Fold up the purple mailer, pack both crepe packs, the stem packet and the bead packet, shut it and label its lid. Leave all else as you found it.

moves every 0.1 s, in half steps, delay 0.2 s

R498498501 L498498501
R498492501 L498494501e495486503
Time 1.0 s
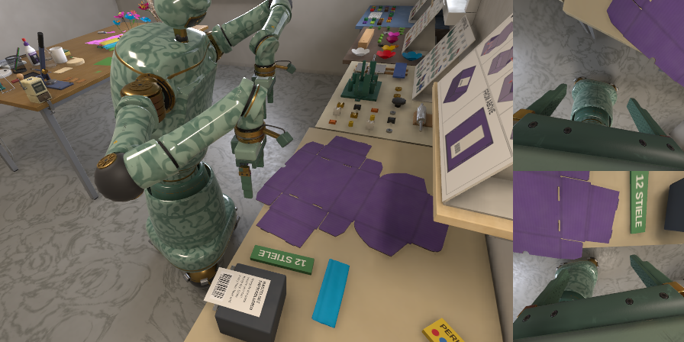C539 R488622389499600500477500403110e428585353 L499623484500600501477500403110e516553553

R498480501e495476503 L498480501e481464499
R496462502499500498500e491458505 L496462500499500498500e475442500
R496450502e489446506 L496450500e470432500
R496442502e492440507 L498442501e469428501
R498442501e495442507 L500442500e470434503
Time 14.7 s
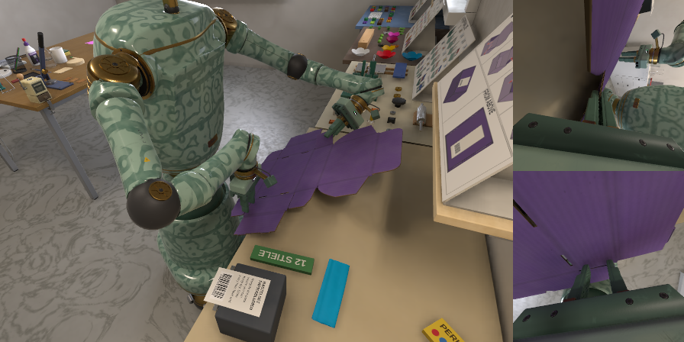C539 R480659403497600502459500409030e446591341 L548638457429555456441419493003e529600524

R502464495502500495540 L498514501492500473500
R498438480502500492500 L497528499484500458500
R496426459503500489500 L496540500479500448500
R496446429505500488500 L493536504478500443500
R495470407505500488500 L490524507476500443500
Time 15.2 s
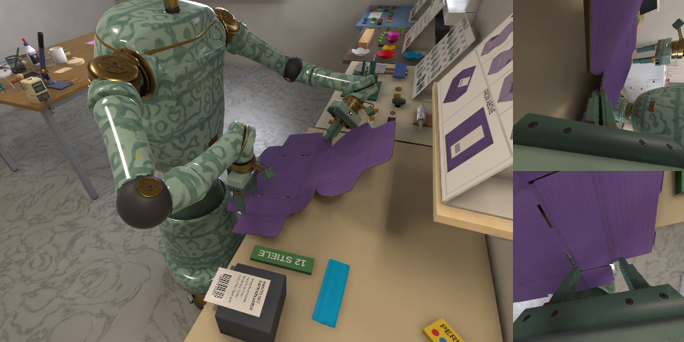C539 R480646396504600504459505409070e441584335 L547644457448568447420441503003e523606533

R494484396505500488500 L489512508474506444500e435546549
R495492398505500488500 L488512507476514447500
R498496417501500490500 L492514507477520449500
R497496445501500493500 L494516506478526451500
R500498470 L496516505481528449500
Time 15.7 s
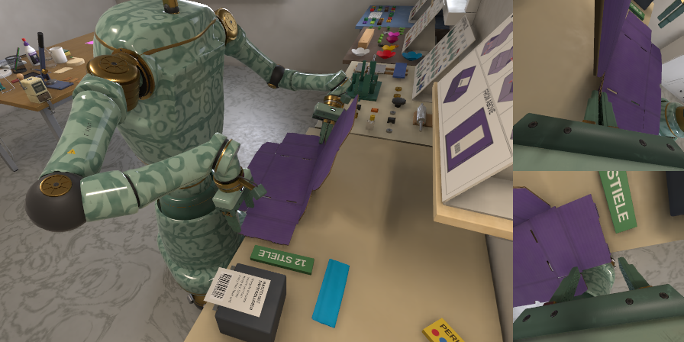C539 R479643373514599508460513409070e414575328 L544645458472570434404481520004e508617545

L496516502485528447500
L499518503485530447500
L499518503487530448500
L498518501492528447500e460526494
L496514500494526447500
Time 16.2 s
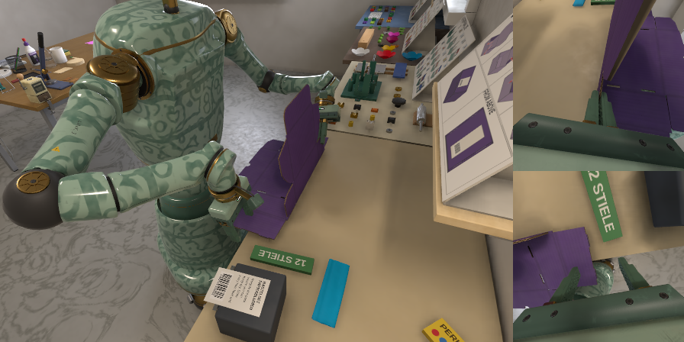C539 R479643369515598508460514409070e411573328 L543646459486567427419535547003e499622547

R500498500 L493510499495524446500
L491508500497524445500
L490506499500524445500
L490506499502522444500e454518495
L491504500503516455500e456518494
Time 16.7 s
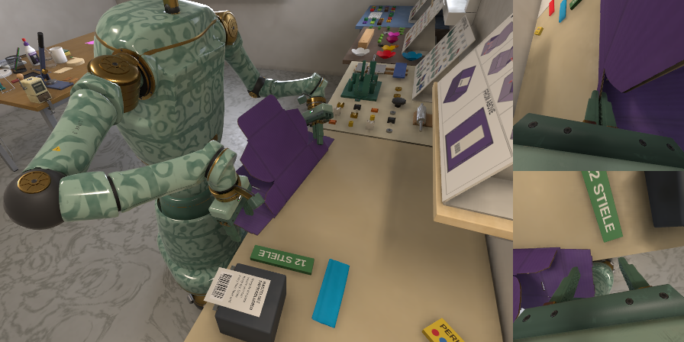C539 R479643369515598508460514409070e411573328 L541647459501566425453567558003e488627547

L494504501503510469500
L496508500503506480500
hold
hold
L497508499504500500500
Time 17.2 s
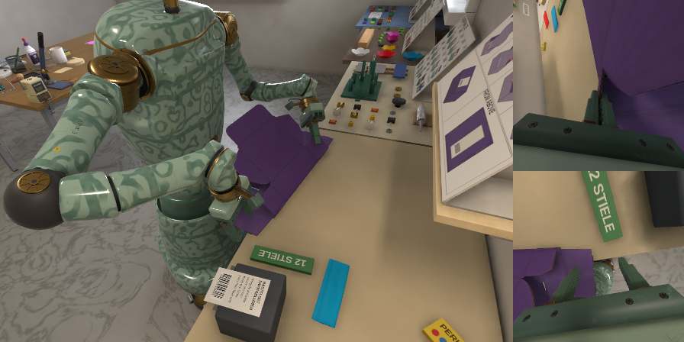C539 R479643369515598508460514409070e411573328 L540646459511564424475576561004e482629547

L500506500507498510500
L504504498508498523500
L510502497512496539500
L513502495515492553500
L514500497517490557500
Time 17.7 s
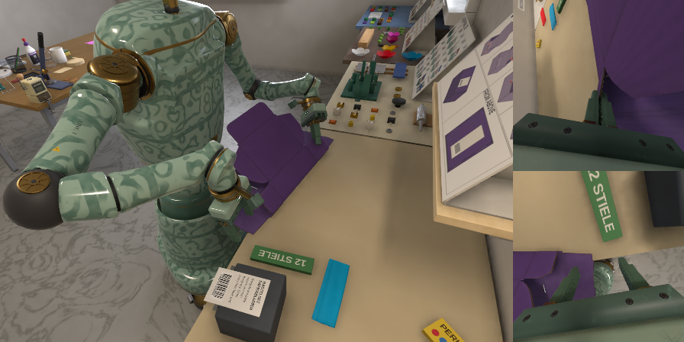C539 R479643369515598508460514409070e411573328 L541646459501569428461567564002e490627546

L514500497518488558500e573468476
L514502497520486557500
L513502495521486555500
L511506496522486557500
L511510496522486557500
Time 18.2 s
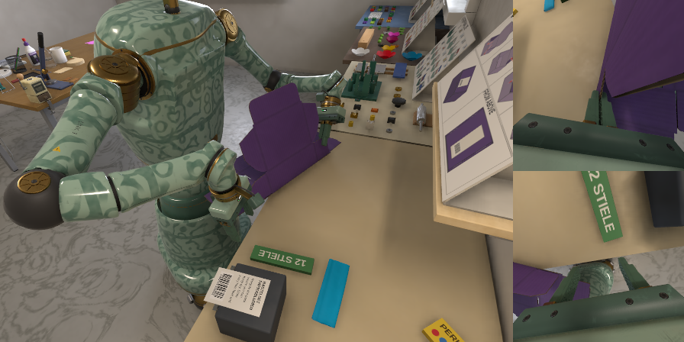C539 R479643369515598508460514409070e411573328 L545646457470573439428525565002e510617540

L511516499525484555500
L509520500527484554500
L505522502524488544500
L502520504517492532500
L500518504510496518500
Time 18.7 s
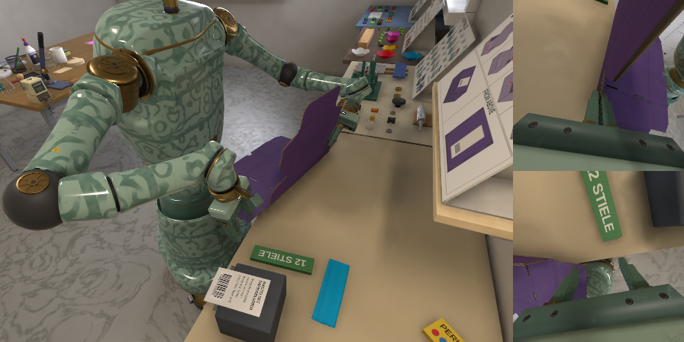C539 R479643369515598508460514409070e411573328 L549646456444564447420475555003e523608530

L497516504
hold
hold
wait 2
R504500503
hold
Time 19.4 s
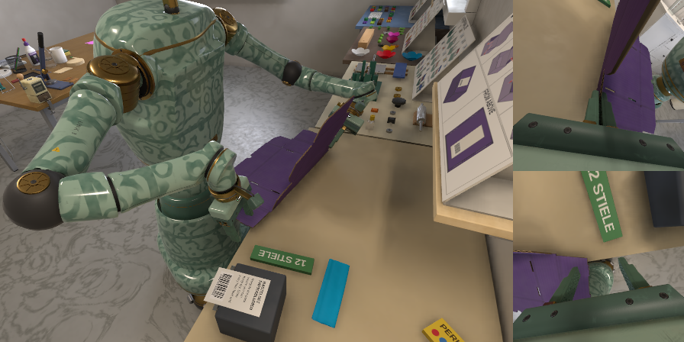C539 R479643369515598508460514409070e411573328 L549646456440561448421466552002e524606527

hold
L496516505502502499500
hold
R502500504500500500514 L496516505502502499524
R512500518499500503500
R526502540497500504529 L498510505
R544504565496500505500 L513484511
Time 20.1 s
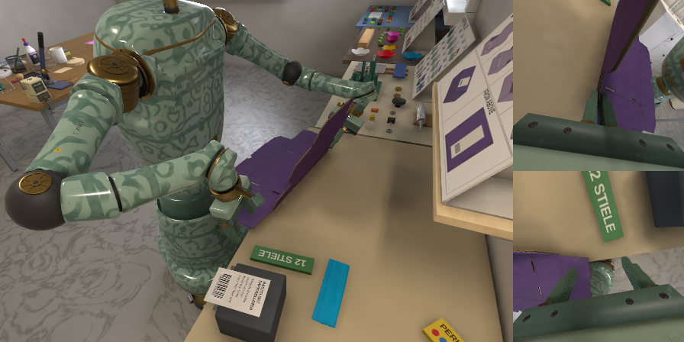C539 R481643372514599508460513409098e413575328 L549648457440562449422466552026e524607527

R555506584494500506500 L525470521501496502500
R561504592494500506500 L529472523508482511500
R563504595494500506500 L528476521518464520500
R561506595494500506500 L526482515523456526500
R560512593494500506500 L527486508522454529488
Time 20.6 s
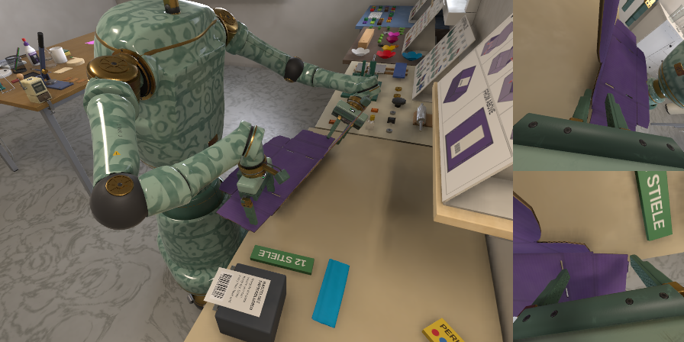C539 R495645393509600503459507409110e444582336 L555642461442561445418457538026e526603531

R553530576494500506500 L526494497522454529500
R540548558496498505500 L523502492524452528474
R522548531 L514510483524452528500
R505536509500500500500 L502514478524454528500
R499524498 L494514476524454528500
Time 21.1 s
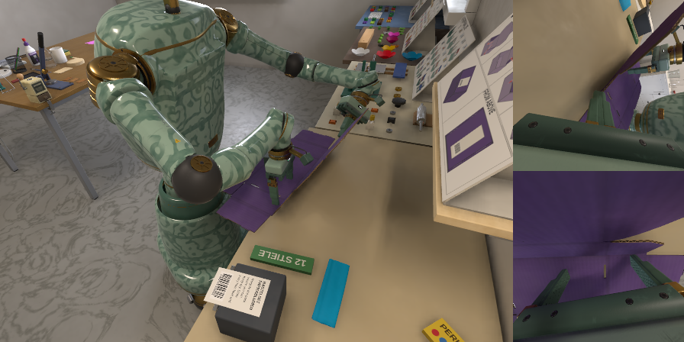C539 R507653411504600498460500409110e465588352 L561642460453560436427432490000e526601535

R499518498 L489516479523454526500
R499520498 L488520477524454528500
L490518478522454529500
L492514481517462523500
L493508488513474516500
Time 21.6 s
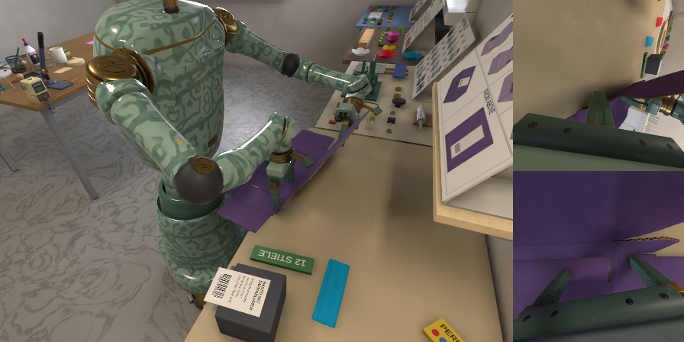C539 R508655411504600498460500409109e465589353 L559646454466565432460425448000e524602539

L497504495507486508500
hold
L502500499
hold
hold
hold
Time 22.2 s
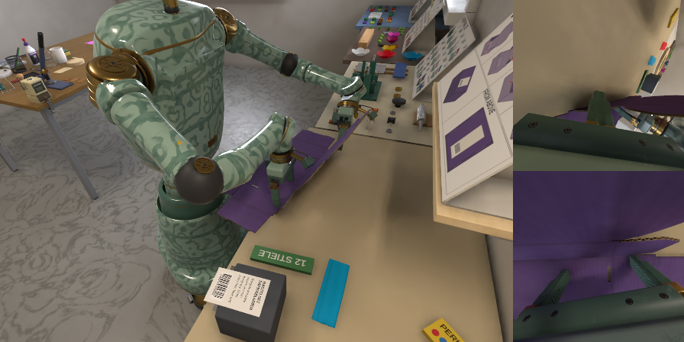C539 R508655411504600498460500409109e465589353 L558648452470567432473425439000e523603540

hold
L502500499
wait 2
R499514498
R503510496499498498500 L504502503500498500500
R521508493499488498500 L506500515500488500500
R543508488500476500500 L506500528500476500500
R557508487500470500500 L506500531500474500500
R554510487499470498500 L504500525500480500500
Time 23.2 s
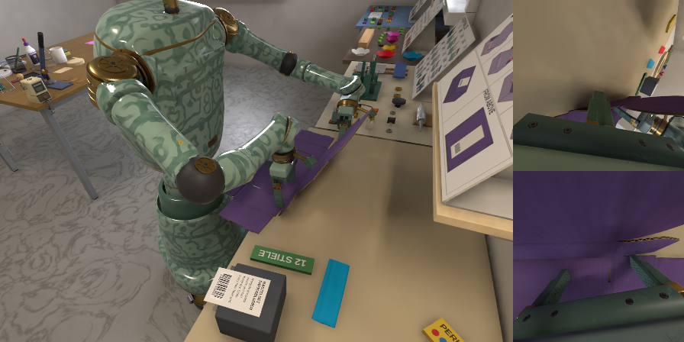C539 R512655410504600499468500405109e466589354 L559648456476567429478426437000e521602545

R527514490499486498500 L503500514500488500500
R498518496499502498500 L500500504
R489518497
hold
hold
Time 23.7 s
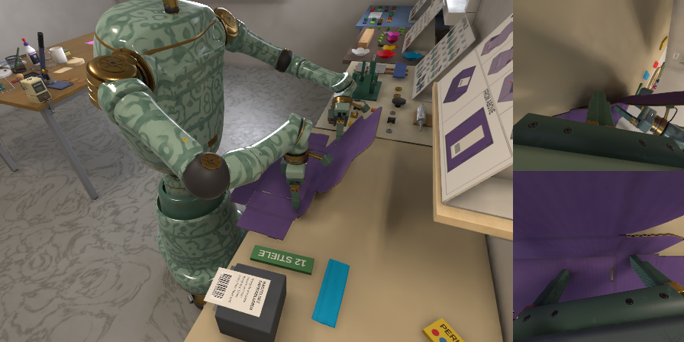C539 R518655409506600499478500402110e468589356 L559647459484567427485426435000e519602551

hold
hold
hold
L499500498
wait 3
Le492514493
R490518499 Le483532486
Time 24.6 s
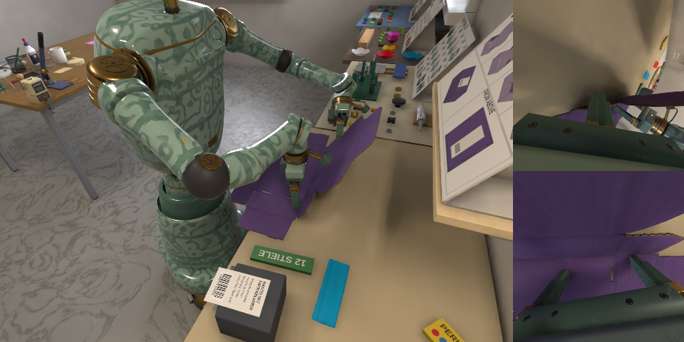C539 R518655409506600499478500402110e468589356 L559648459484567427485426435000e519602551

Le478540480
Le476542477
Le476542472
Le476542468
L499502498e478538464
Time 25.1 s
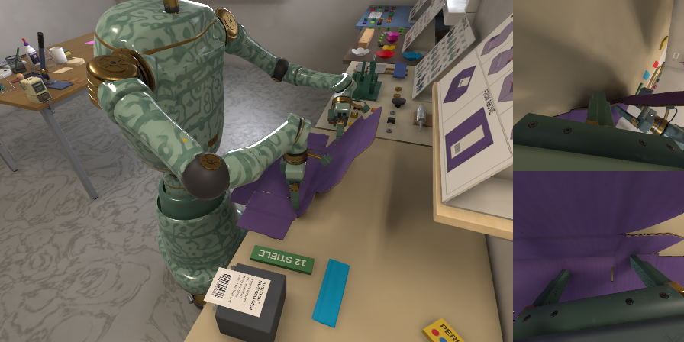C539 R518655409506600499478500402110e467589356 L559647459483567427485425435000e513612545

L503504489501510502500e500520459
L507506480501520502500e523500454
L506504485500524500500
L496502502502522499500
L478502523501514497500
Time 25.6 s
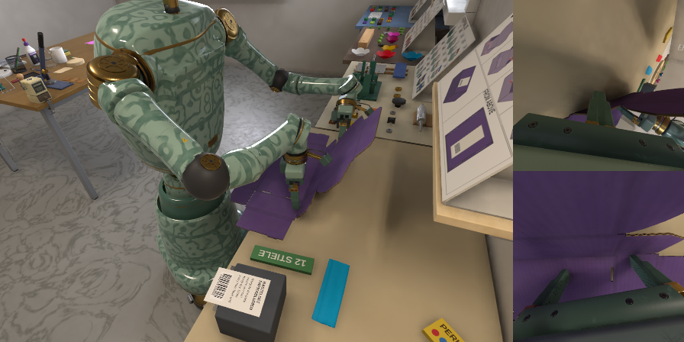C539 R518655409506600499478500402110e468589356 L560649456474567430477425437000e514616535

L459502538501504497500
L445502537500496496500
L440502524499492494500
R492518498 L436504508498492492500
L435504494500492491500e444522531
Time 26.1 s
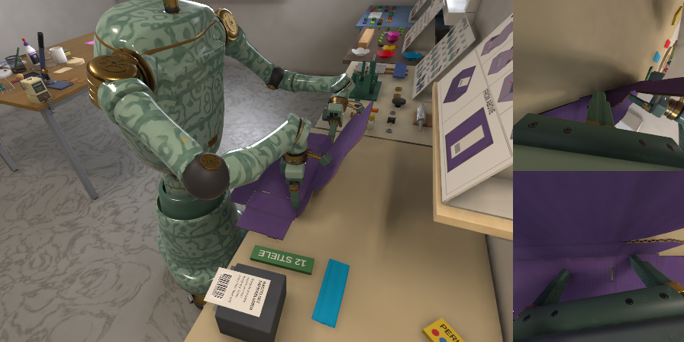C539 R518655409506600499478500402110e467589356 L549649464475568431473427438000e506617546

L440506478513492486500e461518512
L448508467527492478500e485512494
L459510454534492475500
L476508447535492472500
L496508443533492473500
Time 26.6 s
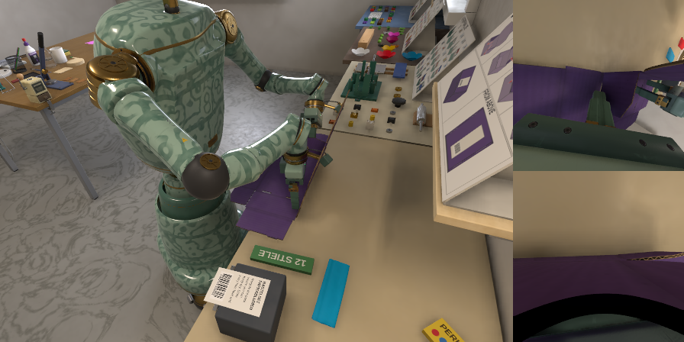C539 R518655409506600499478500402110e467589356 L534651457493581442467443425000e499622548

L510508442528494476500
L519504451518496483500
L520500466
L514500483
L501498497
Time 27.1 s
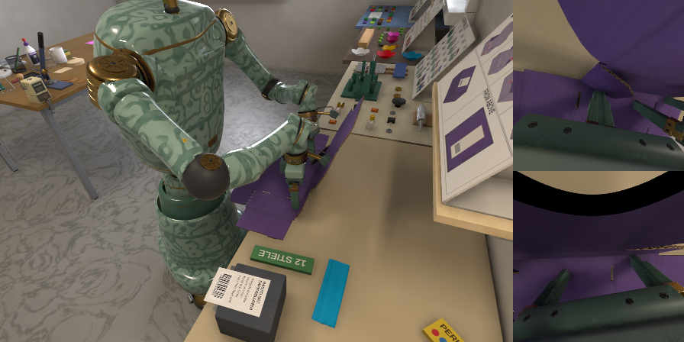C539 R518655409506600499478500402110e468589356 L536652444511591460462466414000e506623531

L473490517e487504518
L447482536498500501500e475504541
L430480547489498504500
L427484554477498508500
L430490552462496514500
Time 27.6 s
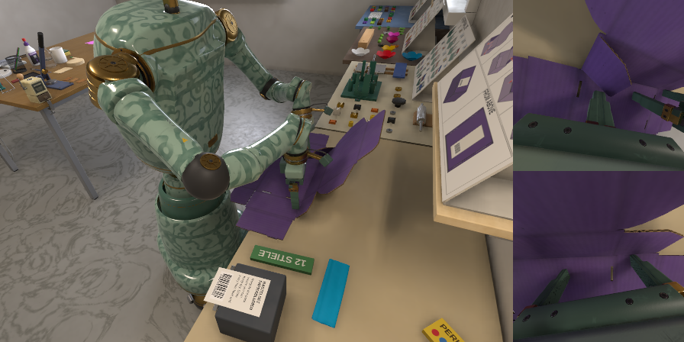C539 R518655409506600499478500402110e467589356 L527649450510589456463463415000e501624539

L437492543450494516500
L440492540445492516500e377472608
L440494540442492518500e374458596
L441494539442492518500e387444582
L444494540442492515500e405442563
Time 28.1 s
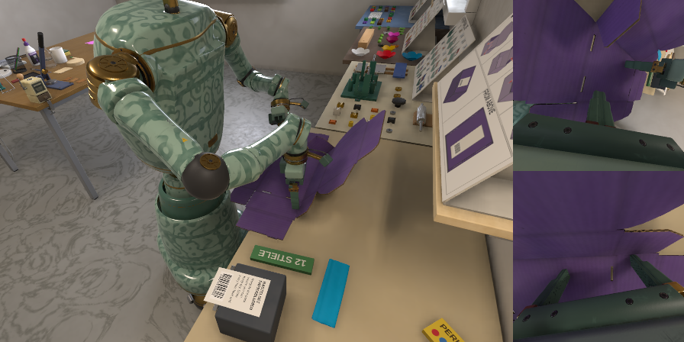C539 R518655409506600499478500402110e467589356 L509646462502562422476424439000e472618568

L445498541445490516500e391464530
L448502542448488517500e364494485
L442516545458490511500
L437540548475494504500
L459574534
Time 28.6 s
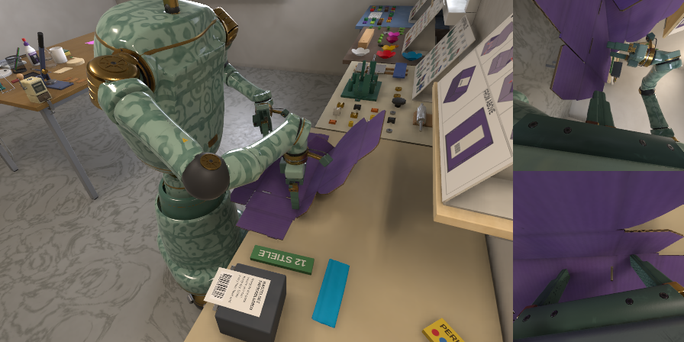C539 R518655409506600499478500402110e468589356 L493647473503520402492402480000e441610572

L493598508
L534580475
L566540446
L550490457
L508450489
